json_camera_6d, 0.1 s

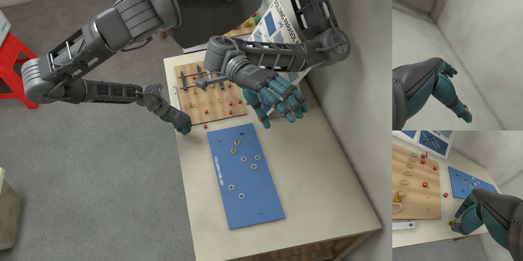R -51 -3 1253, 11 56 82, 93 23 -29, 6, tips 15 31 124, 15 62 126, 7 43 74, -10 40 66. L 172 -22 656, 53 85 2, -22 12 97, 96, tips 15 12 123, 21 -106 124, 4 -106 125, -13 -107 122. Base. Camera 1048, -11 -56 -82
{"right": {"position": [-0.051, -0.003, 1.253], "rotation": [0.354, -0.792, 0.497, 0.928, 0.233, -0.290], "gripper": 0.006, "thumb": [0.015, 0.031, 0.124], "index": [0.015, 0.062, 0.126], "middle": [0.007, 0.043, 0.074], "ring": [-0.010, 0.040, 0.066]}, "left": {"position": [0.172, -0.022, 0.656], "rotation": [-0.819, 0.519, -0.246, -0.216, 0.119, 0.969], "gripper": 0.096, "thumb": [0.015, 0.012, 0.123], "index": [0.021, -0.106, 0.124], "middle": [0.004, -0.106, 0.125], "ring": [-0.013, -0.107, 0.122]}, "base": [0.000, 0.000, 0.000]}

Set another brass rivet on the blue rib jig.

{"right": {"position": [-0.051, -0.001, 1.257], "rotation": [0.354, -0.792, 0.497, 0.928, 0.234, -0.289], "gripper": 0.006, "thumb": [0.015, 0.031, 0.124], "index": [0.015, 0.062, 0.126], "middle": [0.007, 0.043, 0.074], "ring": [-0.010, 0.040, 0.065]}, "left": {"position": [0.172, -0.022, 0.656], "rotation": [-0.819, 0.519, -0.246, -0.216, 0.119, 0.969], "gripper": 0.096, "thumb": [0.015, 0.012, 0.123], "index": [0.021, -0.106, 0.124], "middle": [0.004, -0.106, 0.125], "ring": [-0.013, -0.107, 0.122]}, "base": [0.000, 0.000, 0.000]}
